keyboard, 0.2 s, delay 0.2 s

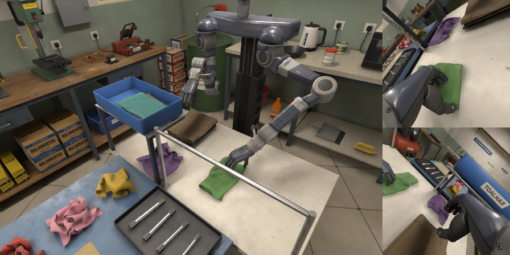R -32 621 1058, -9 98 -19, -43 -21 -88, 49, tips 15 15 124, 21 79 126, 4 79 126, -13 80 121, -27 82 109. L 190 826 803, -2 100 0, 100 2 6, 62, tips 15 -8 125, 21 -85 125, 4 -85 125, -13 -86 122, -28 -88 110. Base. Camera 845, -3 58 81, 100 5 0

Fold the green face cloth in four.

-
